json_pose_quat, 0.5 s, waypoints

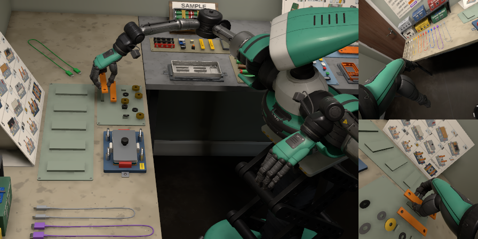R 542 -488 76, 0 -1 -100, 98 -19 0, 16, tips 16 32 124, 24 64 125, 5 62 125, -10 41 57, -22 41 52. L 399 327 258, 0 -1 -100, -100 1 0, 96, tips 15 12 123, 21 -106 124, 4 -106 125, -13 -107 122, -28 -104 102. Base. Camera 1270 1199 1247, -43 -69 -58, -88 47 10
{"right": {"position": [0.542, -0.488, 0.076], "rotation": [0.004, 0.770, 0.637, -0.004], "gripper": 0.016, "thumb": [0.016, 0.032, 0.124], "index": [0.024, 0.064, 0.125], "middle": [0.005, 0.062, 0.125], "ring": [-0.010, 0.041, 0.057], "little": [-0.022, 0.041, 0.052]}, "left": {"position": [0.399, 0.327, 0.258], "rotation": [0.005, 0.704, -0.710, 0.004], "gripper": 0.096, "thumb": [0.015, 0.012, 0.123], "index": [0.021, -0.106, 0.124], "middle": [0.004, -0.106, 0.125], "ring": [-0.013, -0.107, 0.122], "little": [-0.028, -0.104, 0.102]}, "base": [0.000, 0.000, 0.000]}

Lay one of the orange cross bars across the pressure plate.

{"right": {"position": [0.545, -0.421, 0.096], "rotation": [0.006, 0.636, 0.771, -0.005], "gripper": 0.001, "thumb": [0.017, 0.059, 0.112], "index": [0.022, 0.053, 0.121], "middle": [0.005, 0.045, 0.117], "ring": [-0.010, 0.043, 0.056], "little": [-0.022, 0.042, 0.051]}}
